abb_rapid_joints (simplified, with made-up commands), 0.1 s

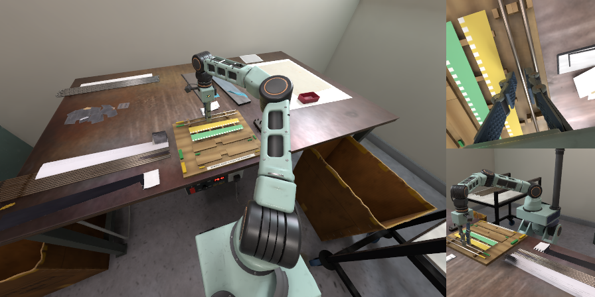R joints 34 70 80 66 -68 89 118, 650 -15 850, 0 0 -100, 100 3 0, 19. Torso joints 235. Base. Head -18 50. Camera -7 111 1367, 61 -20 -77, -31 -95 0
MoveAbsJ [34.0,70.5,79.5,66.1,-67.8,88.8,118.2], v10, fine, tool0;
g_MoveTo 19.0;
Set_torso [235.2];
Set_base [0.0,0.0,0.0];
Set_head [-18.0,50.0];

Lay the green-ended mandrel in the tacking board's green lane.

MoveAbsJ [34.2,70.7,79.2,66.5,-67.9,88.2,118.4], v50, fine, tool0;
Set_base [-0.1,0.1,0.0];
